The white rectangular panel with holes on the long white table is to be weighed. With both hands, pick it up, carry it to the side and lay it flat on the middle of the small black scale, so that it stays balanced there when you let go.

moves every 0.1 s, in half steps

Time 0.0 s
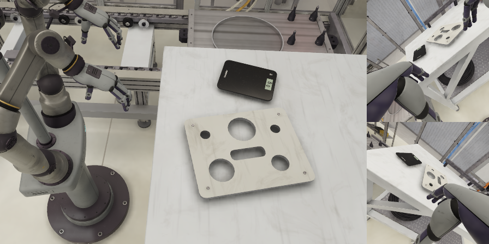C555 R447690408500600501600500491106t516488636i528615637m506616638r482616634 L432691475499600500400499508106t517512636i528385637m506384638r482384634

hold
R507502495502500498500 L507502495498498500500
R519506486507502497500 L519506488494496499500
R532508474513502497500 L534510477489494495500
R544512467520504494500 L546512467485492495500
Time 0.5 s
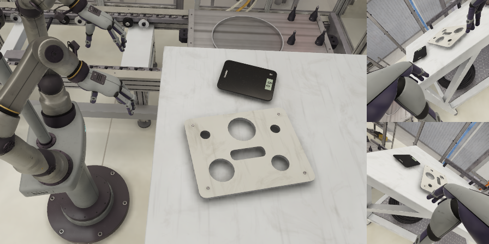C555 R452691405502600508600498490106t516488636i528615637m505616638r482616634 L437693471502600494400502505106t517512636i528385637m506384638r482384634

R559516456524506491500 L558516457481488494500
R571518448529506490500 L570518450477486491500
R578518443531506490500 L577518447475484491500
R579518439531506488500 L579518446473484490500
R578518441531506488500 L579518446473484490500
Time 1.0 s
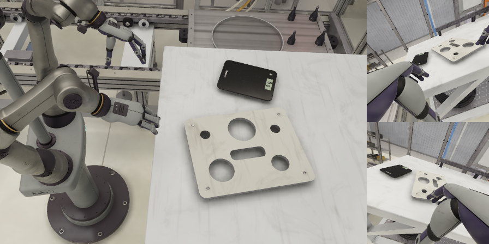C555 R472696391511593535599494484106t516488636i528615637m506616638r482616634 L458698456511596473401508490106t517512636i528385637m506384638r482384634

R578518441531508488500 L577516445473484490500
R579520439531508488500 L579516446474484488500
R579520437532508486500 L579518446474484488500
R581520438532510486500 L581518446473484490500
R579520437531510488500 L579518446473484490500
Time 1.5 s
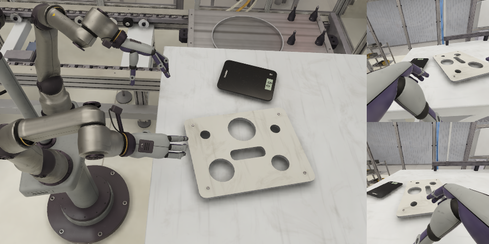C555 R494700376524577559596489475106t516488636i528615637m506616638r482616634 L480702441524585454405512473106t517512636i528385637m505384638r482384634

R579522437531508488500 L581518446473484490500
R579524439531508488500 L579518446473484490500
R579526439531508490500 L579520448473484490500
R577526439531506490500 L579522448473484490500
R577530439531506488500 L579522448474484488500
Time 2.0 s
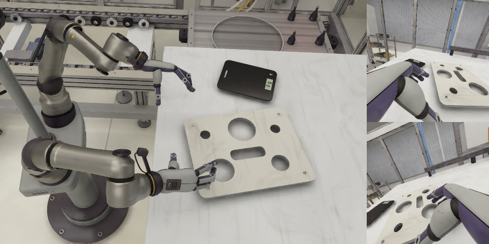C555 R516706360534554577594488467106t516488636i528615637m506616638r482616634 L503707426539570440411511456106t517512636i528385637m505384638r482384634

R576532441531508488500 L579524450474482488500
R571530446529508490500 L571522454475484491500
R562528450526506491500 L565522457479488493500
R549524462522504493500 L552518466483490494500
R539520472517504496500 L540514476487492495500
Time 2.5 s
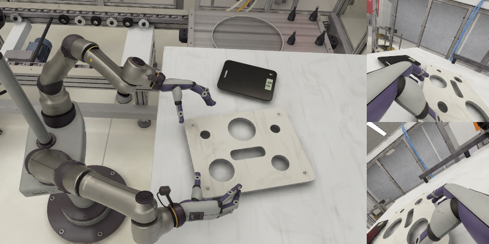C555 R533712347541532585591489460106t516488636i528615637m505616638r482616634 L520713415551555433418507443106t517512636i528385637m506384638r482384634

R524512483511504496500 L524508485491494496500
hold
R500498500
hold
hold
R503506505 L504508501
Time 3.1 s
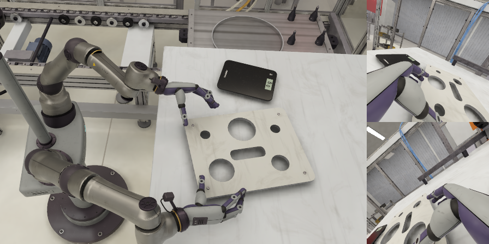C555 R535713346543529586590490458106t516488636i528615637m506616638r482616634 L522713413552552433419506442106t517512636i528385637m505384638r482384634

R505514513 L506524499
R506522518 L509532498
R505526515 L510530494
R505524515 L511526488
R502516519 L510518484
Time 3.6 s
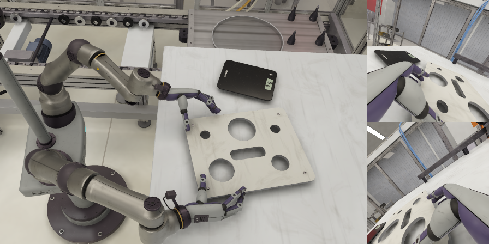C555 R537719350543529586590490458106t516488636i528615637m505616638r482616634 L525720412552552433419506442106t517512636i528385637m506384638r482384634

R499510522 L509510479
R497506524 L507504477
R496502530 L506502473
R494502536 L505500468
R496500538r501494502 L503500466r501505502
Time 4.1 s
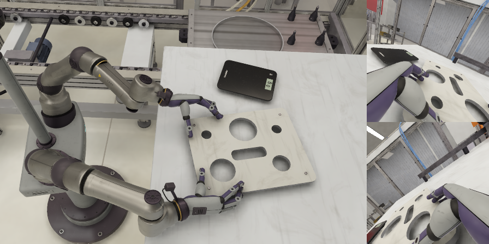C555 R536720355545529585589490457106t518488636i528615637m506617638r481626630 L527722407554553434420506440106t517512636i528385637m505384638r482375631

R496500538t497500500r501488504 L501500466r501510503
R497500534 L501500469r501512504
Rm500497501r502478508 Lr502516506
Rt496499499r503474509 Lr502521508
Rm500496501r503472510 Lr502524509
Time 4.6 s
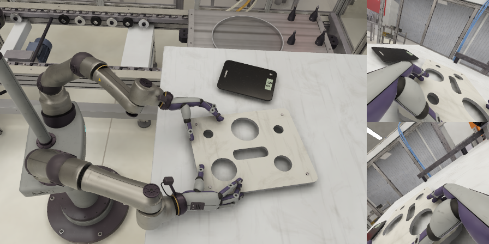C555 R535720358546529584588490454106t518488636i528615637m505618638r481633627 L528722405555554436422506438106t517512636i528385637m506384638r481366626

Rt496499499r503469510 Lr503526510
R500498520t495499500m500495501r503466510 L498494481499510496500r503529510
R500494520503488497500r503464510 L496490483499512494500r503531510
R500484520503488495500m500496500r504462510 L494482480497512493500r503533509
R497474522t495501500m500497500r504460509 L494470478497512493500r503534509
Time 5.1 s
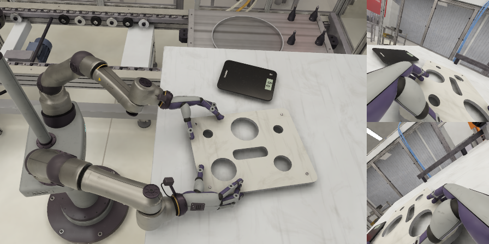C555 R536719357547529583588490454106t518486635i528615637m505614638r481630629 L528721406556553436422507437106t517512636i528385637m506384638r481371629

R497468524501488494500m500499500 L495466476499512494500r503535508
R498464526t492503500m500502500r504459508 L495464474r503537508
R500472527t491504501m500503500r504456507 L496472472r504539507
R500484529t491505501r504454507 L496482472t497498500r504541506
Rt490506501r504453506 Lr504541505
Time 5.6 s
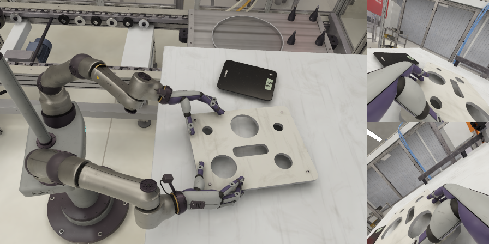C555 R535713356547529583588490453106t520485635i528615637m505615638r481627630 L528715407557553437423507437106t519513635i528385637m506384638r482378632

Rt489508501r504453506 Lt496498500r504541504
hold
Rt489507501
Rt489507501 Lt496499500
Rt489508501
Rt489508501
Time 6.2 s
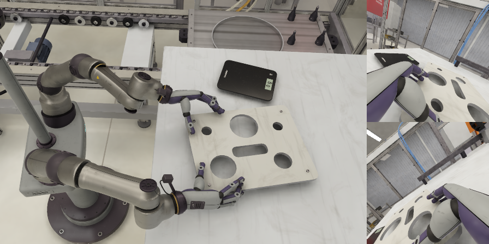C555 R535713355548529583588490453106t518488636i528615637m505616638r481626630 L528715407557553438423508436106t516512635i528385637m505384638r482383633

R500494539t489509501 L494492470
R501490549502484492500 L496488481500516492500t498498500
R504488564502482490500 L497486495
R506490583 L499486514498514491500t498498500
R509492600501480494500 L501488531497512493500t499498500
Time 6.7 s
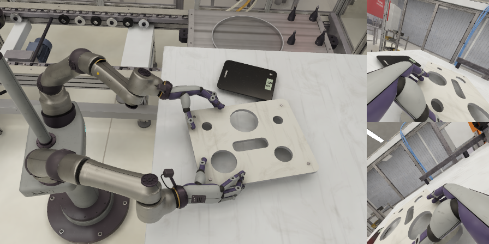C555 R536712361548528583588488454106t517491636i528615637m505616638r481626630 L528714413559553438424509436106t515510635i528385637m506384638r482384633

R513492619501478494500 L501492549499512496500
R515496630501478494500 L504494558501512496500t500498500
R513496636501476494500 L504494566500512498500t500497501
R512498634501476494500 L505494562498512498500
R511498636501476494500t489505500 L507494563499510496500t500498501
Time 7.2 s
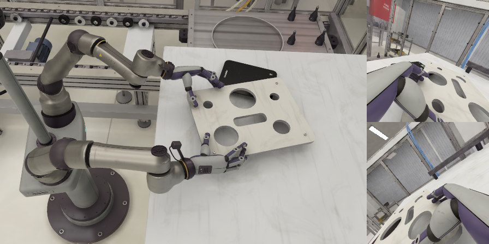C555 R540711386543528586590488459106t518491637i528615637m506616638r481626630 L530714438560554441427509433106t516508636i528385637m506384638r483386634

R511498636503476497500 L507492563499510496500r503533503
R511498637503476497500t488505499 L508494565501512496500r503532503
R509500635501476494500t488504499 L509494563501512496500t499500500
R509498637501476494500t488503499 L509494563499510496500t499500499
R510498633501476496500t488502499 L508494557499512496500t499502499r503531503
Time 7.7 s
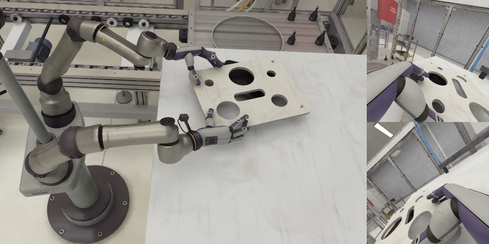C555 R545711412537527589593488465106t517493637i528615637m506616638r481626630 L531714464563555445430509429106t517507636i528385637m505384638r483386634

R508500624501476496500 L509494551501512496500t500503499r503530503
R504504611501478496500t488501498 L508496539499512496500
R500510594501480496500 L507504522499512496500t499503500r503529503
R498516584501480496500 L508512510
R497520569501480496500 L507514497t500502500
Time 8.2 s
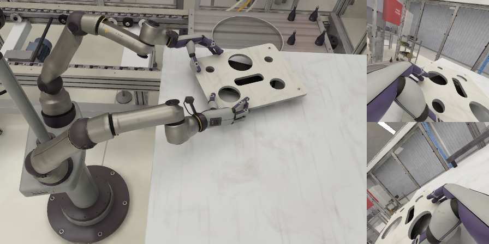C555 R548713431534527590594488468105t517494636i528615637m506616638r481626630 L533716482564557447432509427106t517511636i528385637m505384638r483386634

R495520560 L505514489r503528503
R492522547 L505514479t500501500
R491522541 L504516470
R492518537 L503514466r503527503
R492512537 L503510466498516498500
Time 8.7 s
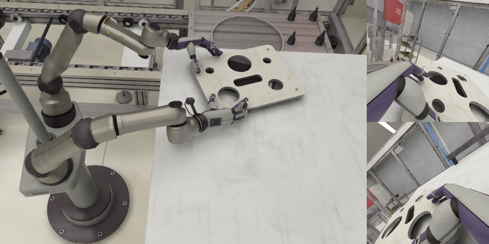C555 R548719434533527590594488469105t517494636i528615637m505616638r481626630 L533721485564556448432509427106t517513636i528385637m505384638r483386634

R492510537500482498500 L505504466496516499500
R492510537500482500500 L505506466r502527503
R492510537500482500500
Lr502526503
L505506466496514499500
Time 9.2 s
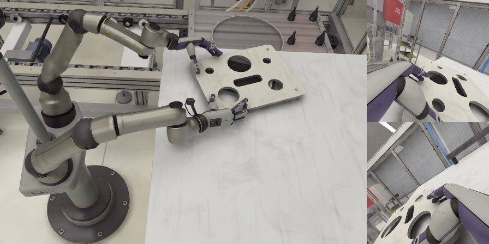C555 R548719434533528590595489469105t518494636i528615637m505616638r481625630 L533721485563557447432509427106t517513636i528385637m506384638r482385634

hold
Rt488500499
Rm500500499 Lt499499500r502526504
Rt489500499
Rt489500499
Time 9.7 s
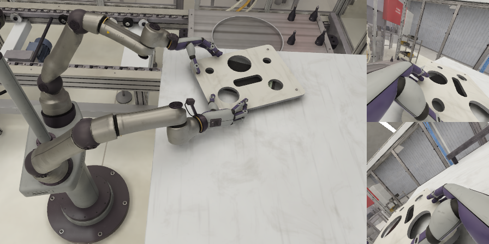C555 R548719434533528590595489469105t519494636i528615637m505615638r481625631 L533721485563557448432509427106t517512636i528385637m506384638r482384634

Rt490500499
R496506536500482500500 L510504473
R505504532500482502500t490500499m500501500 L514502483496514501500
R513502525503484505500t491500499 L516500491493514503500r502526503
R517500516507486506500 L515498499487510501500
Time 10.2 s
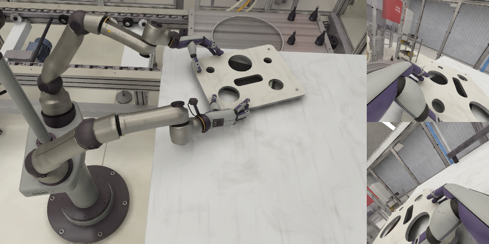C555 R550719433531529591595491471106t517492636i528615637m506615637r482616633 L534721487562558447431507428106t516512636i528385637m506384638r483386635

R521498509513490507500t494501499 L515498507482506498500
R522494501520494511500t496501499 L514494513478502497500
R520488492524496513500m500502501r502477500 L506490518474498496500t500501500r502517502
R513482478524498511500t502497501 L496486520474496496500r501513501
R499474467519500508500t503496501r500501500 L478476524480496498500r500504500
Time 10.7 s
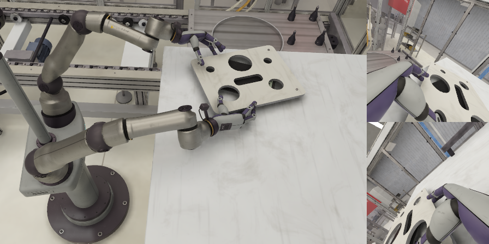C555 R556717430527517595596505471106t512492635i528615637m505617638r485584636 L536718492565546439434494425106t516513635i528385637m506384638r484406637

R485462456509500504500t505496501m500499500r499508501 L460468522490498500500r499493500
R466448450t503498500r499512501 L441458518r498481498
R448444448r499507499 L427452507r498480497
R433444451r499509499 L418450499r499485497
R426450455m500498500r499510498 L416456492
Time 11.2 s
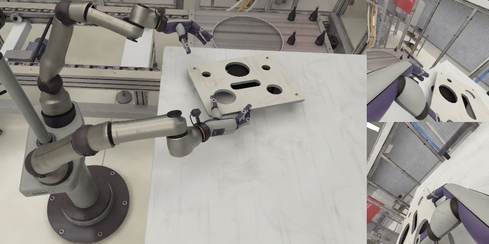C555 R545705418527513595595509472106t516488636i528615637m506618638r484597637 L520706495566543438435491424106t516513635i528385637m505384638r483387635

R428460464r499511498 L421466487
R440472475m500496500r499511498 L438476484
R458480485m500496500r499510498 L458486487
Rm500499500r499508499
Rm500501500 L497500497
